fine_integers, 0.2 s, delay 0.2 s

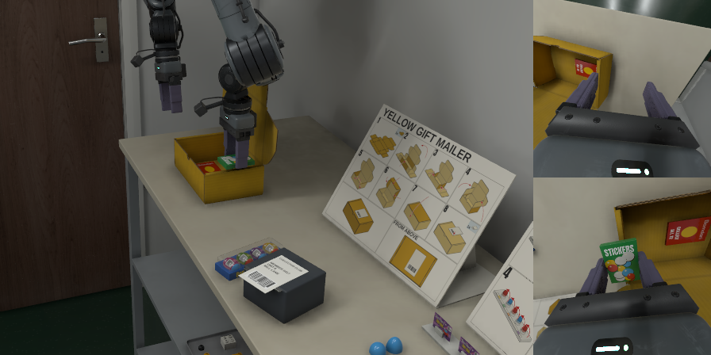R 213 -119 114, 0 0 -100, -5 100 0, 54. L 148 189 141, 0 -27 -96, 0 96 -27, 80. Base. Camera -409 -1643 863, 38 82 -44, 91 -40 4
21263,-11900,11414,-787,31381,-9,5360,14772,18929,14122,68,-31115,4314,8001,0,0,0

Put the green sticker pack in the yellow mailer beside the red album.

21482,-5890,6547,-81,31402,-22,5015,14792,18920,14148,68,-31114,4321,8001,-3,1,0
